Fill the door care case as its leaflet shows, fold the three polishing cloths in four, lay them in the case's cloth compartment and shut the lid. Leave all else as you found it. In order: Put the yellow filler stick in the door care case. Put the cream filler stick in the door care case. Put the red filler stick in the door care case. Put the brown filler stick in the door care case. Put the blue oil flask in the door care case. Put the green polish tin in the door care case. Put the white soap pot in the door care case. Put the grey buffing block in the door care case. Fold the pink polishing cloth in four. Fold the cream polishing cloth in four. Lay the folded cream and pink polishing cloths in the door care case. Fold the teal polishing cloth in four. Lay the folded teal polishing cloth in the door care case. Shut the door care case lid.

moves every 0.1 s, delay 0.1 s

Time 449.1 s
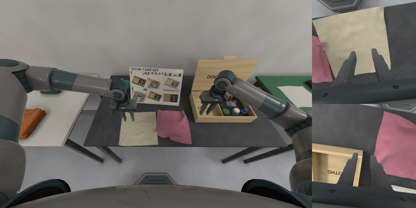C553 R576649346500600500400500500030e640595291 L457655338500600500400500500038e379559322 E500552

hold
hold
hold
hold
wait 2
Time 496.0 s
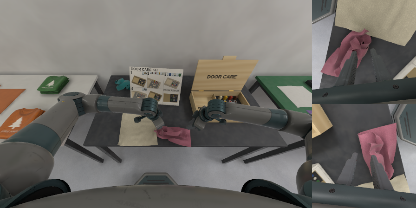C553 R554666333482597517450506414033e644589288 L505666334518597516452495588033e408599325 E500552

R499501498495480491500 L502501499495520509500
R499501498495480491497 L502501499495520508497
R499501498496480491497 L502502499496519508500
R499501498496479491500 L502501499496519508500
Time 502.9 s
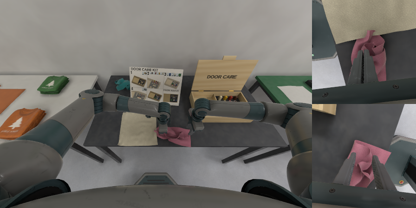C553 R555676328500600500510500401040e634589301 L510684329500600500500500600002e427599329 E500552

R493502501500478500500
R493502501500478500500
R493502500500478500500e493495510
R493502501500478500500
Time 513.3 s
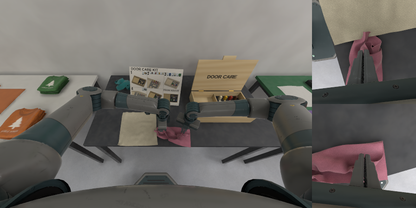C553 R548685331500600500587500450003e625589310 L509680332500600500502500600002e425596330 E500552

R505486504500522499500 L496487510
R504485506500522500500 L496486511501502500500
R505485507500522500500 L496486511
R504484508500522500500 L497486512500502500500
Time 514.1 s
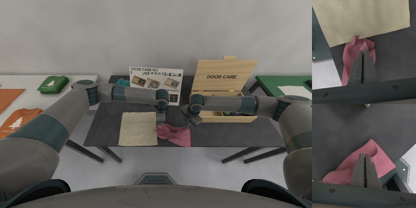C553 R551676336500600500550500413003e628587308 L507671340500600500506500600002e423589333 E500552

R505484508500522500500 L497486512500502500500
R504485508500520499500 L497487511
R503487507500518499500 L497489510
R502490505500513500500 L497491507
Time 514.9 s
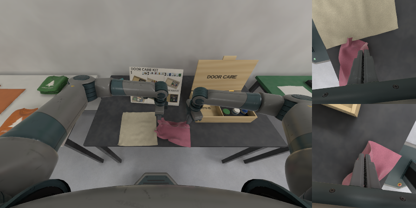C553 R554669341500600501517500401003e630585307 L506665346500600500509500600002e422584335 E500552

hold
hold
hold
hold
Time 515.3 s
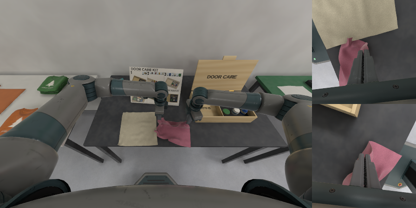C553 R554669341500600501517501401003e630585307 L506665346500600500509500600002e422584335 E500552

hold
R500498500500502500500 L498499500
R501498501500504500500 L497499501
R502498502500505500500 L496499502
R503498502500505500500 L495498502
R503498502500505500500 L495498501
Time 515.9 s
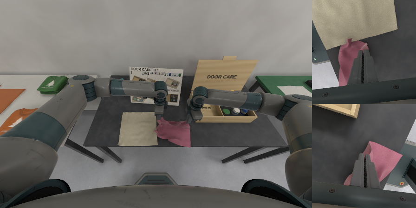C553 R555669341500600500513500401003e630585307 L505665347500600500509500600002e422584334 E500552

R503498502500505500500 L495498501501500500500
R502498502500506500500 L496499501
R502498502500506500500 L496499502
R502498502500506500500 L496499502
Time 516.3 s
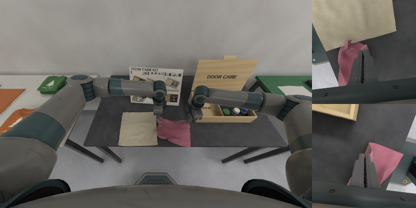C553 R556668342500600500506500400003e631585307 L504665348500600500509500600002e421584334 E500552

R503498502500505500500 L495499502
R503498502500505500500 L495498502
R503498502500505500500 L495498501
R502498502500506500500 L496498501
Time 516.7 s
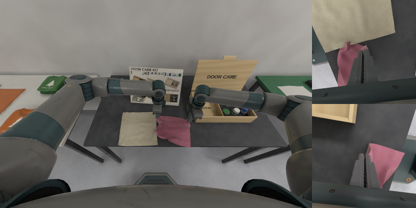C553 R557668343500600500500500400002e631584306 L502665349500600500509500600002e420583334 E500552

R502498502500506500500 L496499501
R502498502500505500500 L495499502
R502498502500505500500 L495499502
hold
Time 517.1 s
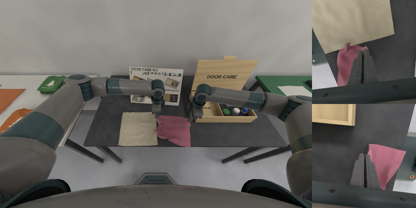C553 R558668345500600500493500400002e632584306 L501665349500600500509500600002e419583334 E500552

hold
hold
hold
hold
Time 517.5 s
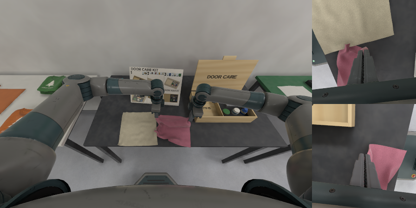C553 R558668345500600500491500400002e632584305 L501665350500600500509500600002e418583334 E500552

R500499502e497497504 L499500501
R500500506499500500500 L500501504499500500500
R501503513497500500500 L501503511497500500500
R501506520495499500500 L502504517495500500500
R502507525494499500500 L502506521494499500500
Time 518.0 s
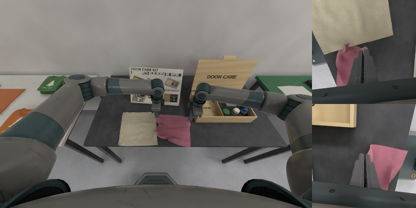C553 R559668347500600499491499400002e631584307 L501665352500600499509501600002e419583334 E500552

R502507528494499500500 L503506523494499500500
R502507528494500500500 L503506523494499500500
R502507526494500500500 L502506521494499500500
R501505520495500500500 L502504516
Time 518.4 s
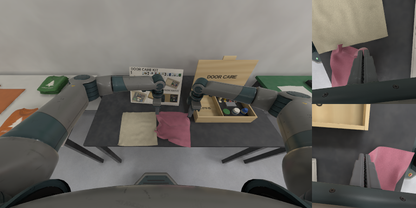C553 R560671356500600491492491401002e626584311 L502668359500600491508509599002e424584335 E500552

R500503513 L501503511497500500500
R500501506
hold
hold
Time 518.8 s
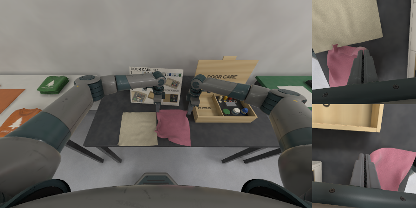C553 R560673362499599486492486401002e621585314 L503669364499599486507514599002e429585335 E500552

hold
R499497496502500500500 L499498497502500500500
R499495492505500500500 L499496493505500500500
R499490483510500499500 L498493487510500500500e485494500
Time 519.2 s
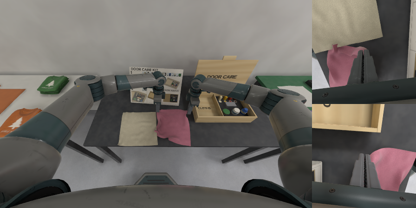C553 R560673362499599487492487401002e621585314 L503669364499599487507513599002e429585335 E500552

R499486475514500499500 L498490480514501499500e481492500
R498482470517500499500 L498488475516501499500
R498481468518501499500 L499487473517501499500
R498484468518501499500 L498489473518501499500
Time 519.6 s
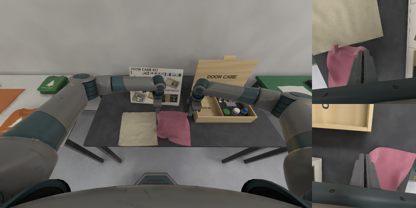C553 R560669355501600501492501400002e629584308 L503667358500600502508498600002e422582335 E500552

R498488469518501499500 L498492474519501498500
R498496470519500499500 L498499475519501498500
R498503471520500498500 L499506475519501498500
R497509471520501498500e507522480 L499510475520501498500
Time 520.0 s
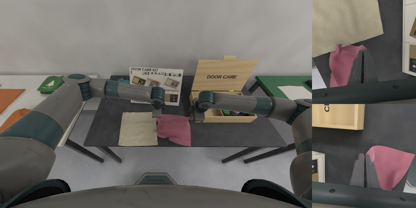C553 R560665345502597523492523403002e637585300 L502664350502597523509476597002e418583334 E500552

R497511472520501498500e503525481 L500512475520501498500
R497511473520501499500 L499513475521501498500
R497512474520501499500 L499514476520501498500
R497514475520501499500 L499516477520501498500
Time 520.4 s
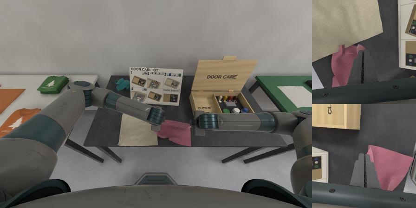C553 R560669336505589545492546411002e639593293 L502668342504589545509454589002e419591331 E500552

R497517477519501498500 L499517479519501498500e514531488
R498519479518501498500 L499519480518501498500
R498520480518501498500 L499520481517501498500
R497520481516501498500 L499520482516502498500
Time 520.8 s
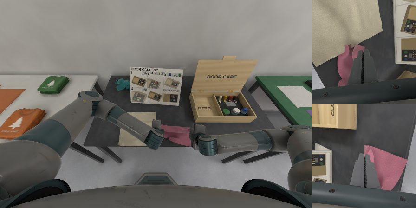C553 R559675328507577564491564424002e637605285 L502674335506576564509436576002e423602327 E500552

R497519482515501498500 L499519484515502498500
R497516485512501499500e489522487 L499517486512501498500
R498515487509501499500 L499515489509501499500e502524483
R498513489507501499500 L498513491507501499500e497522483
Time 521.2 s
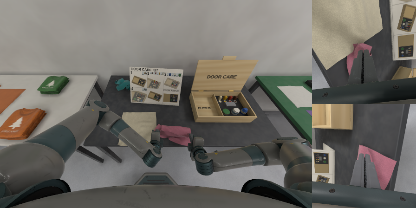C552 R559682323509564576492577436002e633616278 L502681330509564576508423563002e428612322 E500552

R498512491506501499500 L498512491505501499500e494521483
R498510492504501499500 L498509493504501499500e494517485
R499506494503501499500 L499506494503501499500e494513488
R499503496 Le495508492
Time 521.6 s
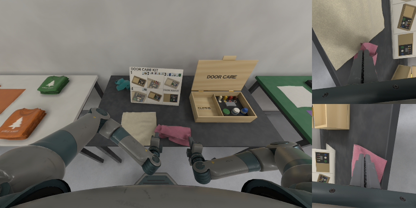C553 R558686320511558580492581442002e630620276 L502685327511559580508419558002e427620316 E500552

R499501498
hold
hold
hold
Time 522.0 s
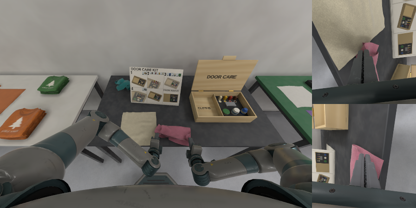C553 R558687319511557581492582443002e630622275 L502686327511557581508418557002e425622314 E500552

hold
L499500497e498503497
R499499498 L498500495e495507493
L498500492e494510489
R500500497500500500507 L497499491501500500510e493511488
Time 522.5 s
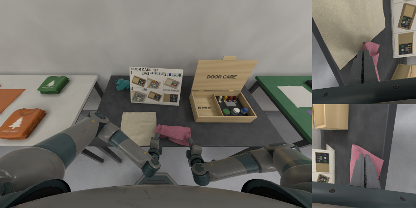C553 R558687319511557581492582443002e629621275 L502686326511558581508418557002e425623313 E500552

R500499497 L498498492501500500508e493510488
R500498497500500500510 L498498494501500500508e493509489
R499496497 L499496496e493508490
R500495495501500500500 L499495495e492509490
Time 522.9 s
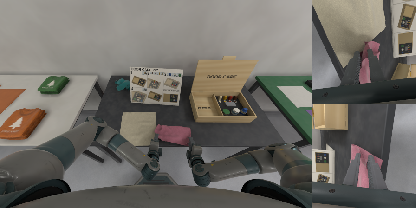C552 R558687318511558581492582443018e630622275 L501686324511557581508418556019e422626309 E500552

R500493490502500500500 L498494490501500500500e491512485
R500492485503500500505 L497492485502500500504e489516479
R500490481503500499500 L496491481e488518475
R501490480503500499500 L495490480502500499503e487519473
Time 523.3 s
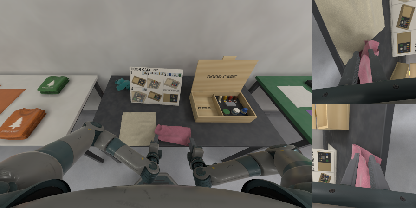C553 R559685315511556582492583445023e630622273 L501684320511556582508417556023e420630304 E500552

R501488485503500500500 L492487483501499498500e484516474
R500486490503501502505 L490483488499498498503e481512476
R499483497502502504500 L487478494497498497500e477508479
R499481501501503505500 L485476498495497496500e475505480
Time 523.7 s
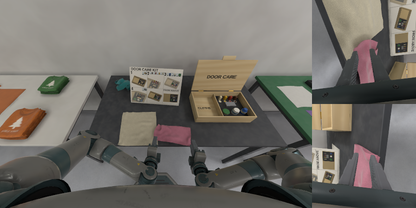C552 R559681310511553584491585447028e631623271 L498680315511557582506418556029e415636296 E500552

R499482504501503504500 L486478500495497496500e477505481
R498485504501503503500 L488481501496497497500e481505481
R498490502501502502500 L492488500498498498500e488504486
R499494501501501501503 L496493500e494502492
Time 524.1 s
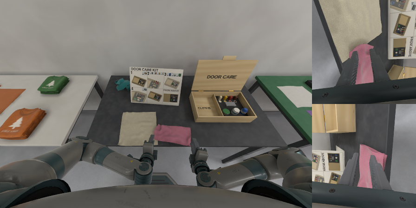C552 R559676312511553584485584448028e632622271 L494673316511561578501421561029e407638289 E500552

Le498501497
hold
R499500499500500500500
hold
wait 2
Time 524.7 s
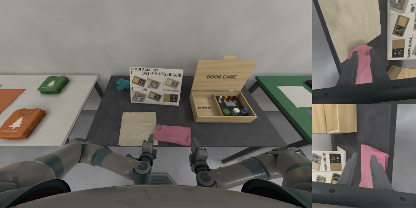C552 R559675312512553584484585449031e632622271 L494672316511561578500421562029e406639287 E500552

R500499499
hold
hold
R500499499
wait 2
R498498502499499500500 L498499501499500500500
R494497505497499500503 L494498504498500500504
R486493515493497499500 L485495510495500501500
